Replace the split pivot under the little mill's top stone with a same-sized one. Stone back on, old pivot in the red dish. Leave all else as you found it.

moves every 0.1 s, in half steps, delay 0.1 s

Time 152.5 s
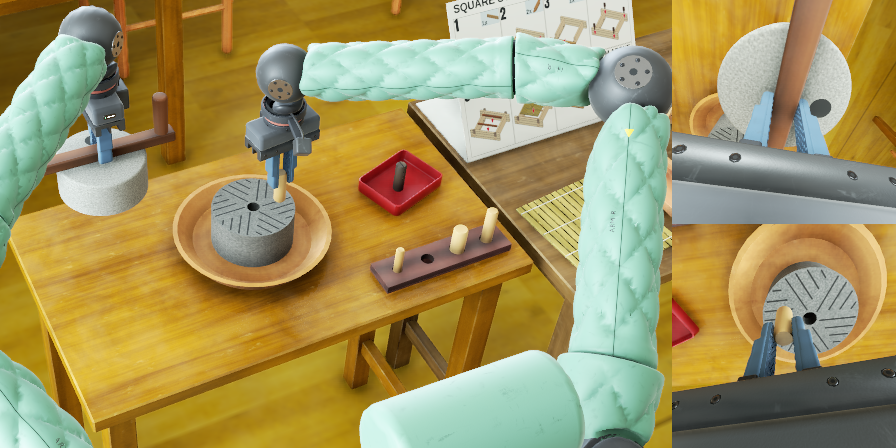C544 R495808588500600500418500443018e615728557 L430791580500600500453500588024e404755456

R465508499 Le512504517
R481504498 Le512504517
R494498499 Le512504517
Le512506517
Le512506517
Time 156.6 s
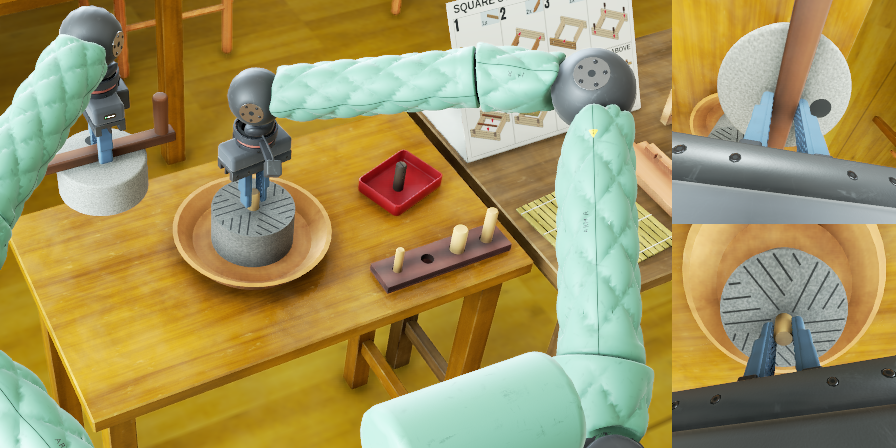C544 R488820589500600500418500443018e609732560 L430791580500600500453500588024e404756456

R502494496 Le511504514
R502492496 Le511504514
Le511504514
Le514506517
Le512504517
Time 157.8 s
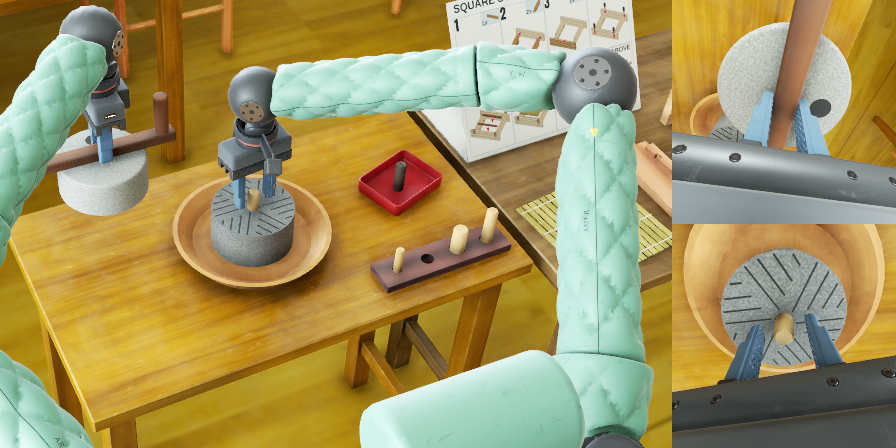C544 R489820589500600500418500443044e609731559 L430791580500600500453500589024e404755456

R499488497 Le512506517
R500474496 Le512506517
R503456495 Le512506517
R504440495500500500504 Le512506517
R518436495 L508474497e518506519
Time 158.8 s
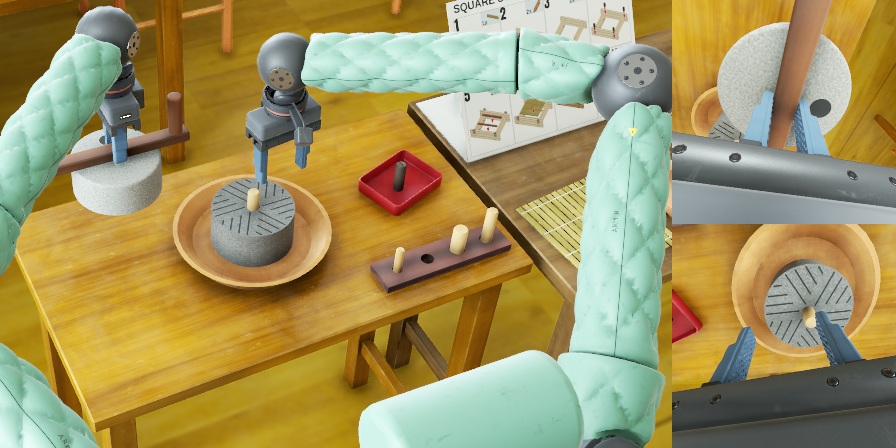C544 R505802588500600500418500443065e630727554 L439792581500600500453500588024e407755460

R596482487 L590482511e547502546
R594484487501500498508 L592482510e549504547
R596482487 L593484513e551504546
R598480488500500500506 L596484512e555502548
R591482489 L594484511e559500549
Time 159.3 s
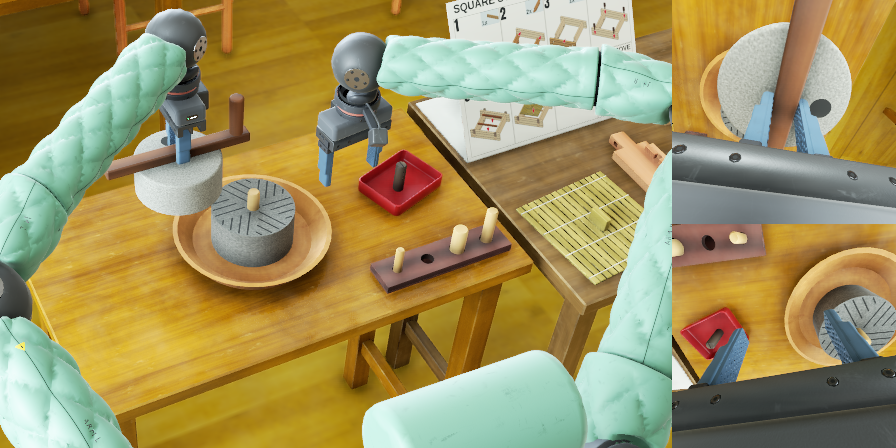C544 R532798585500600500418500443088e657733547 L464794585500600500453500588024e417754469

R578486490 L590480511e560502548
R558488489 L577480509e556502541
R535490492 L561482506e547504533
R517492492 L543480502e541504530
R507494494501500498503 L529478500e535504525
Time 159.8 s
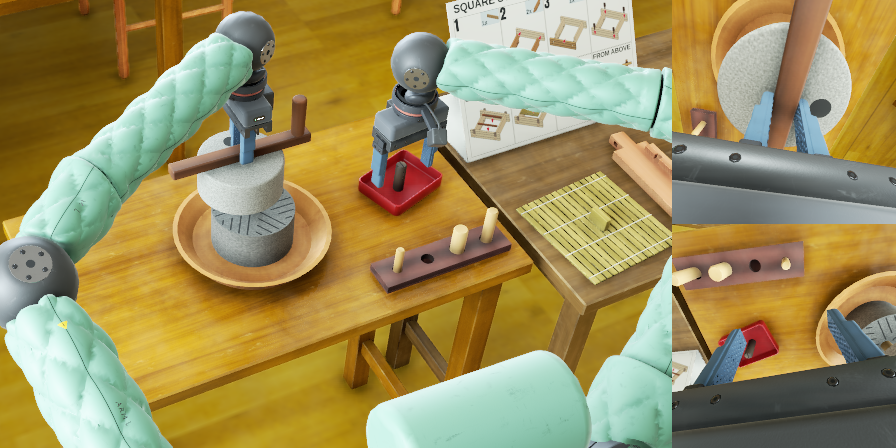C544 R549796584499600500418500443088e669739543 L487796589500600500453500588024e427754476

R502494496 L516476499e526504516
Le520504514
Le516504512
Le515504511
Le515504511
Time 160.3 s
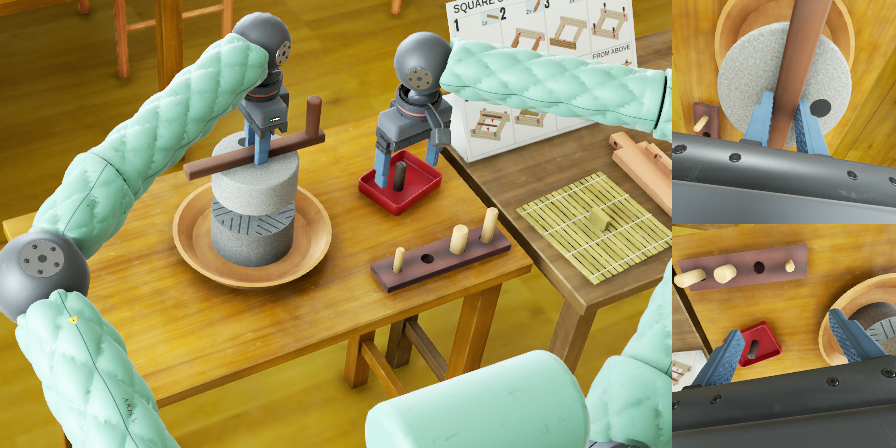C544 R549796584500600500418500443091e670739543 L489796589500600500453500588024e428754477

Le515504511
Le515504511
Le515504511
Le515504511
Le515504511
Le515504511
Le515504511
Le515504511
L500474496e515504509
Le516506512
Le516504512
Le518502513
Le516506512
Le518504513
Le515504511
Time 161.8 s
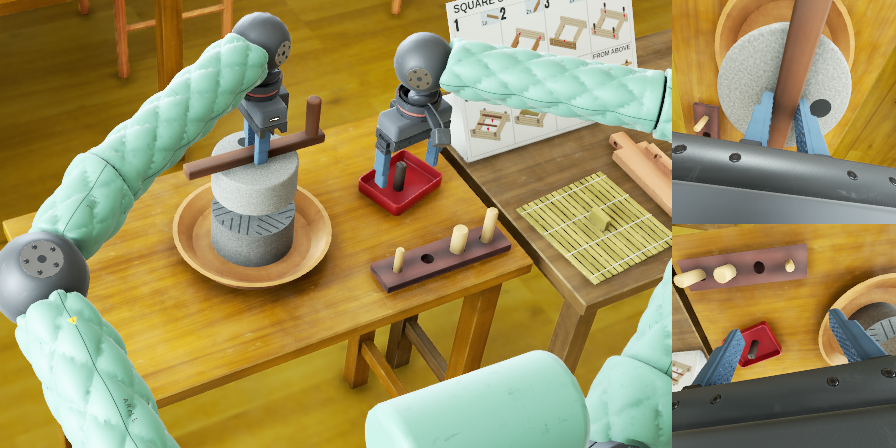C544 R549796584500600500418500443091e669739543 L489796589500600500453500588024e428754477

L499480497e516506512
L499484497e515508511
L499486497e516510514
L501486498e515510511
L502490496e513512510
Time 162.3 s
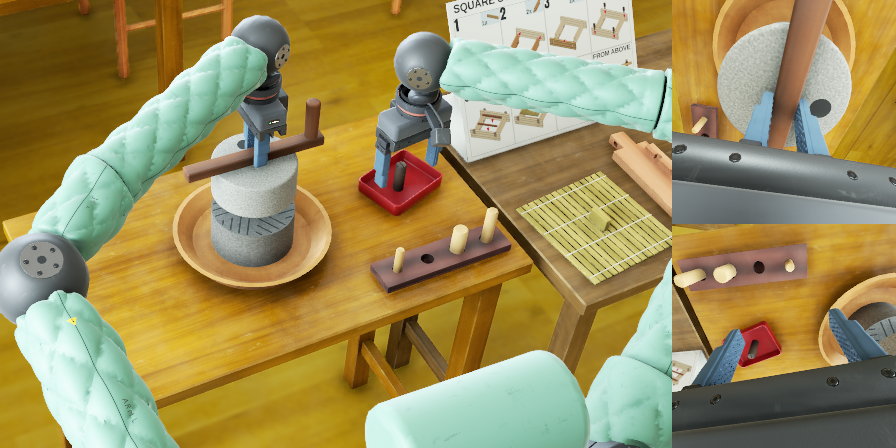C544 R549796584500600500418500443091e669739543 L489798589500600500453500588024e428755478

L500494496e512514512
L500498496e512516512
L499500497e512516512
L500502496e511518514
L499498497e510518511
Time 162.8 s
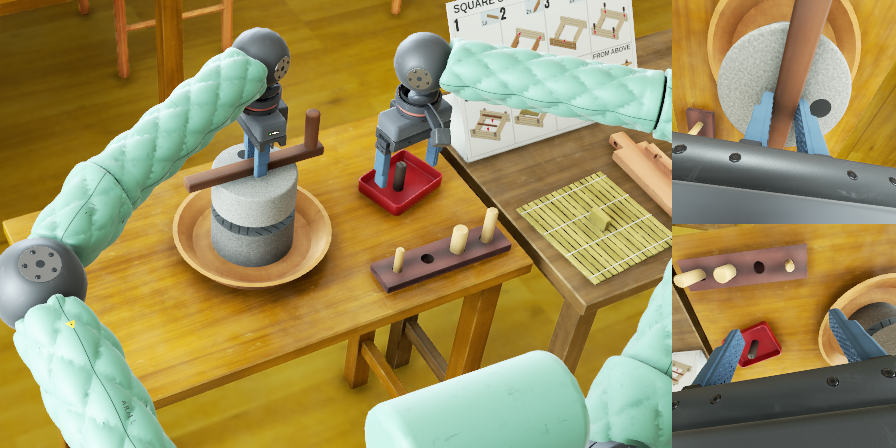C544 R549796584500600500418500443091e669739543 L489805589500600500454500589024e427758478

L500492496e513510510
L500488496e513510510
L500484496e514510513
L500484496e513510510
L502482496e516506512
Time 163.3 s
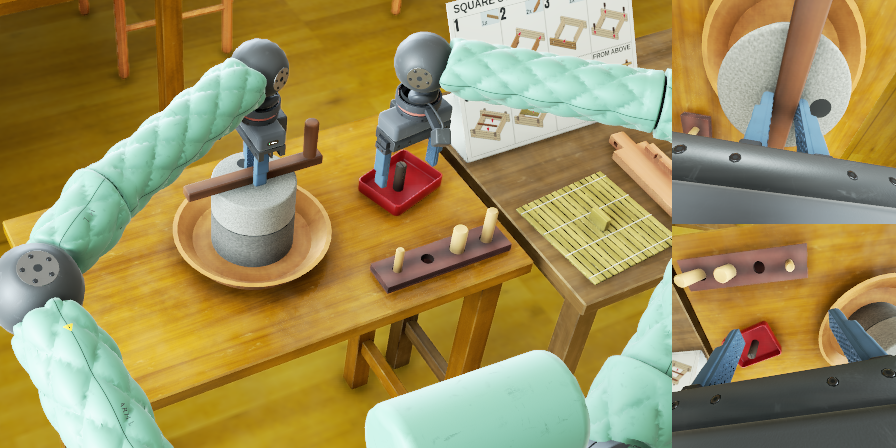C544 R549796584500600500418500443091e670739543 L489808589500600500453500588024e426760478

Le516506512
Le516506512
L499478497e515506511
Le515506511
Le516504512
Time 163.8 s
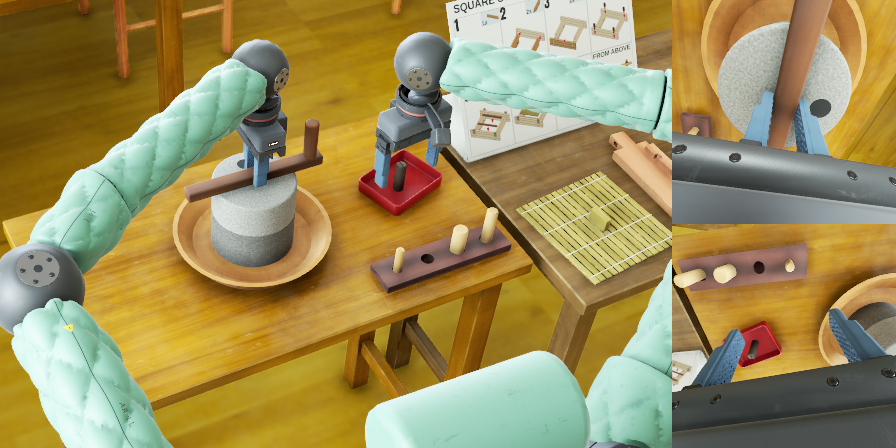C544 R549796584500600500418500443091e669739543 L489808589500600500454500589024e426760478

L499498497500500500528e514504509
hold
hold
L499504497500500500500
L498504499
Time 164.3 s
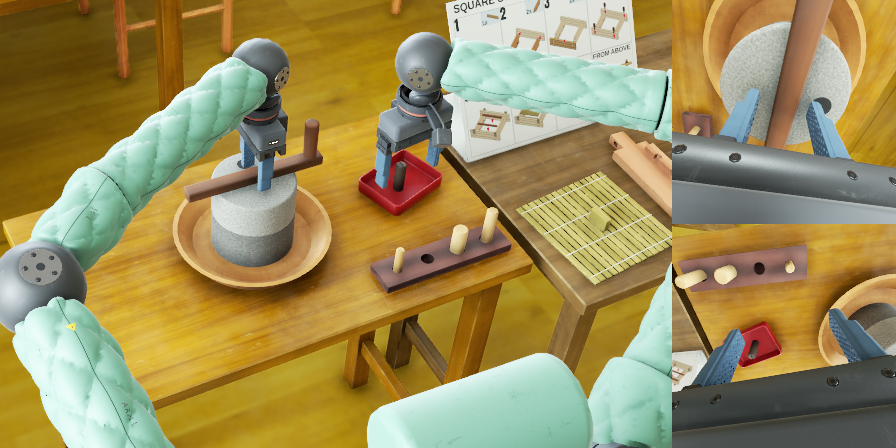C544 R549796584500600501418500443091e669739543 L489808589500600500454500589052e427759478

L498488499
L499468497
L501448494
L493434490500500500510
L478430481e503476493
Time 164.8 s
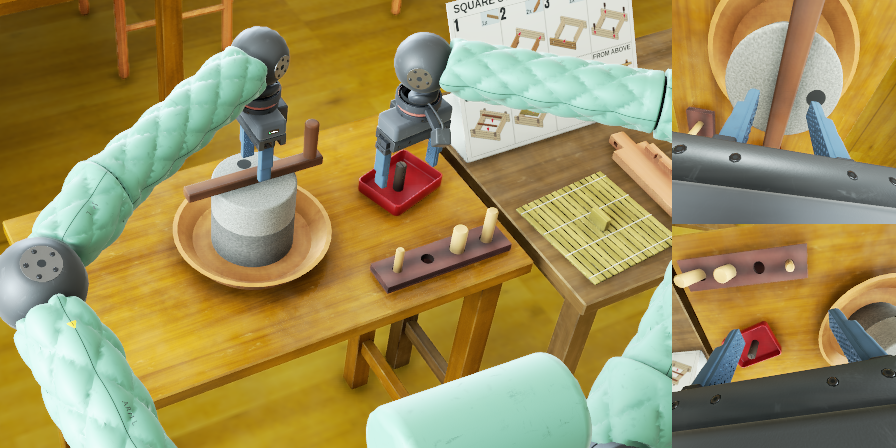C544 R549796584500600500418500443091e669739543 L488798589500600500454500589052e428755477

L461428471500500500524e491472482
L446436459e473480472
L440446454500500500510e466490469
L442454458e470492470
L454466466500500500504e479494479
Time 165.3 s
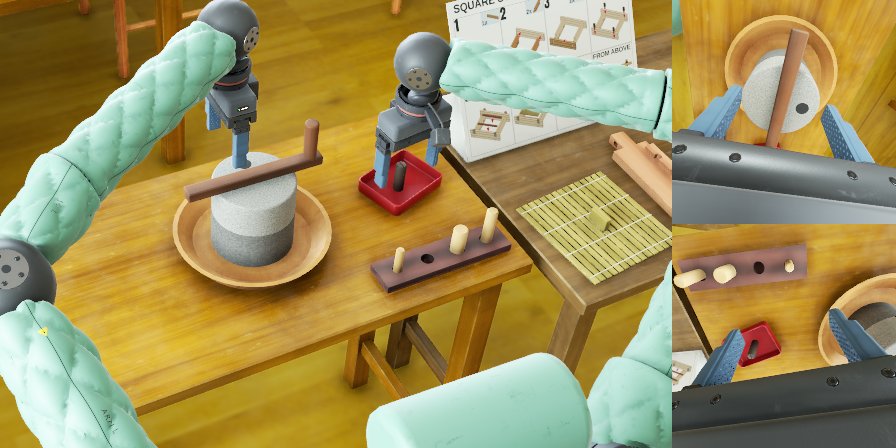C544 R549796584500600500418500443091e669739543 L475783579500600500454500589086e418747467

L469474477
L479482484
L489490490
hold
hold
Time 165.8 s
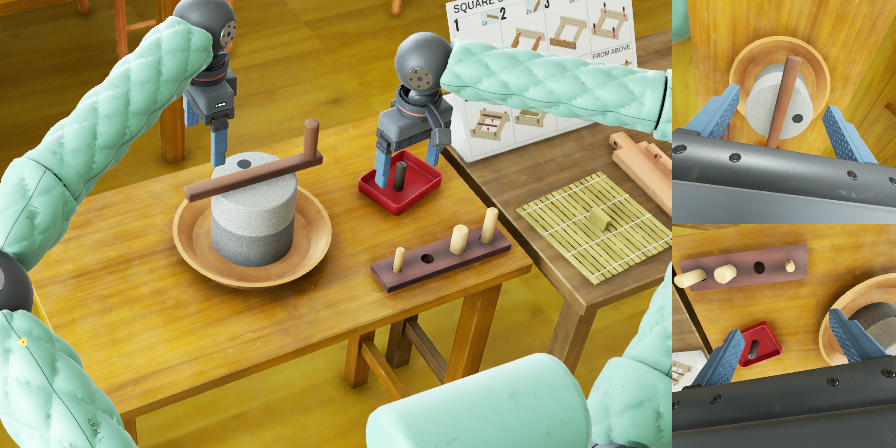C544 R549796584500600500418500443091e669739543 L469779576500600500453500588090e415746463

hold
hold
hold
hold
L501498498
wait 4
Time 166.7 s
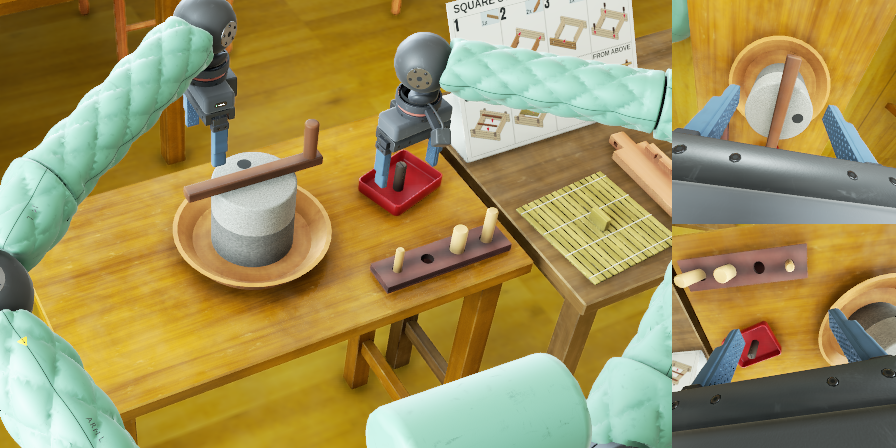C544 R549796584500600500418500443091e669739543 L470780576500600500453500588090e415746463

hold
hold
hold
hold
hold
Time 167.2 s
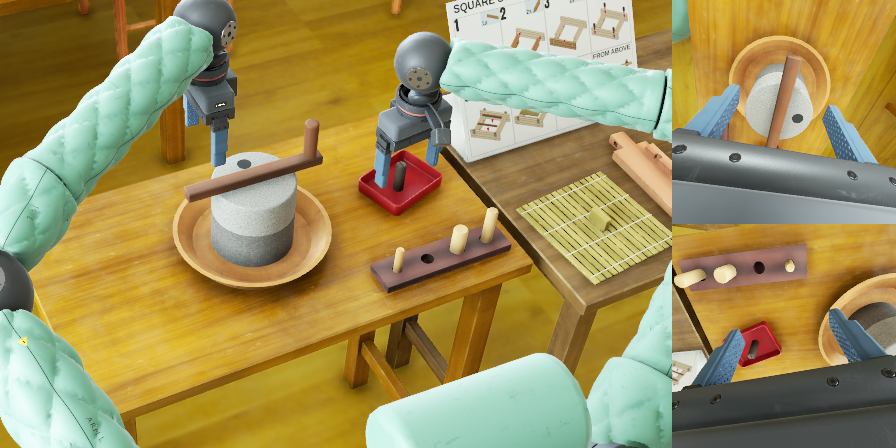C544 R549796584500600500418500443091e669739543 L470780576500600500453500588090e415746463

done
